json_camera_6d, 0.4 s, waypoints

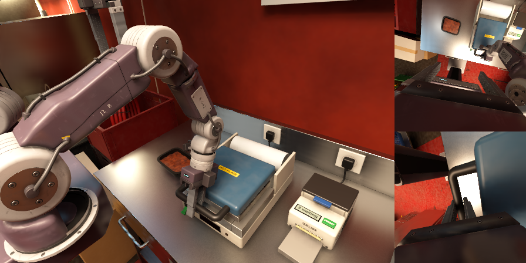R -9 234 678, -14 95 26, 66 -11 74, 20. L -209 -204 576, 11 85 52, 70 31 -65, 110. Camera 698, -11 -85 -52
{"right": {"position": [-0.009, 0.234, 0.678], "rotation": [-0.739, -0.277, 0.614, 0.659, -0.109, 0.744], "gripper": 0.020}, "left": {"position": [-0.209, -0.204, 0.576], "rotation": [0.707, -0.436, 0.556, 0.698, 0.306, -0.647], "gripper": 0.110}}

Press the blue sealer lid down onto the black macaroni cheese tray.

{"right": {"position": [-0.007, 0.249, 0.688], "rotation": [-0.734, -0.284, 0.616, 0.663, -0.105, 0.741], "gripper": 0.000}, "left": {"position": [-0.208, -0.204, 0.576], "rotation": [0.707, -0.436, 0.557, 0.698, 0.306, -0.647], "gripper": 0.110}}
